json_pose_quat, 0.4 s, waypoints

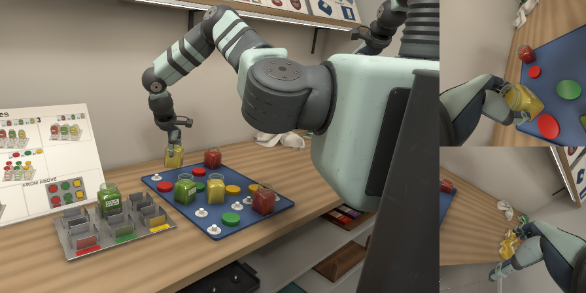R 462 -104 396, 0 0 -100, 100 0 0, 81, tips 13 -10 103, 18 89 104, 3 90 105, -11 90 102. L 520 417 130, -1 0 -100, -98 19 0, 48, tips 14 -8 105, 17 -69 105, 3 -69 105, -11 -68 102. Base. Camera -428 333 485, 94 -6 -33, -4 -100 7
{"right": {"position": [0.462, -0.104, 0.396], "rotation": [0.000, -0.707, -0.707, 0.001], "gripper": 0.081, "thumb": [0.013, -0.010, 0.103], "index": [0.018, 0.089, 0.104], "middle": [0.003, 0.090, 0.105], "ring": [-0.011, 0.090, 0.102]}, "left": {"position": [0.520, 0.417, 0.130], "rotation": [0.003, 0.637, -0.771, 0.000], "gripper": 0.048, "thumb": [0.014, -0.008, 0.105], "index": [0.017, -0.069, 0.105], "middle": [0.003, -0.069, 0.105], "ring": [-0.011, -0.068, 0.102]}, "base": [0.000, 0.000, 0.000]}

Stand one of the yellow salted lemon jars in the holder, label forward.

{"right": {"position": [0.462, -0.103, 0.396]}, "left": {"position": [0.442, 0.463, 0.167], "rotation": [0.004, 0.446, -0.895, 0.000], "gripper": 0.033, "thumb": [0.015, -0.041, 0.097], "index": [0.017, -0.050, 0.102], "middle": [0.003, -0.057, 0.103], "ring": [-0.010, -0.063, 0.102]}}
